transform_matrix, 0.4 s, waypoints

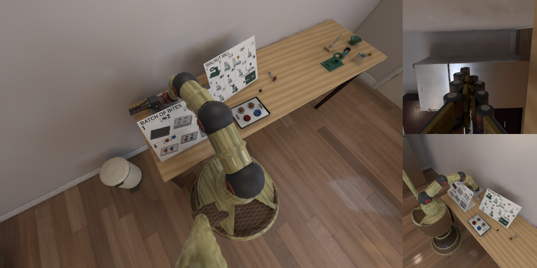R 693 321 84, -3 100 0, 1 0 -100, 0. Base. Camera 34 167 927, 36 -18 -91, -44 -90 0
matrix: 1.000 0.008 -0.028 0.693 0.028 -0.003 1.000 0.321 0.008 -1.000 -0.004 0.084; gripper: 0.000
base: 0.000 0.000 0.000

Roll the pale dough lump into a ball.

matrix: 0.999 0.006 -0.037 0.720 0.037 -0.006 0.999 0.314 0.006 -1.000 -0.006 0.085
base: 0.000 0.001 0.000
